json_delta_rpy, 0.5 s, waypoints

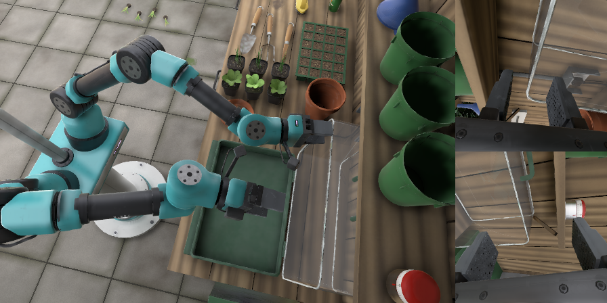R 829 -63 459, 98 7 -20, 20 2 98, 93. L 928 180 400, 96 26 -6, -6 0 -100, 44. Camera 769 -197 1065, -10 35 -93, 96 28 0

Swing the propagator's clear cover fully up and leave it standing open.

{"right": {"position": {"x": 0.0, "y": -0.1, "z": 0.0}}, "left": {"position": {"x": -80.3, "y": -4.8, "z": -0.2}, "rotation": {"roll": 0.1, "pitch": 0.3, "yaw": 0.0}, "grip": 1.00}}
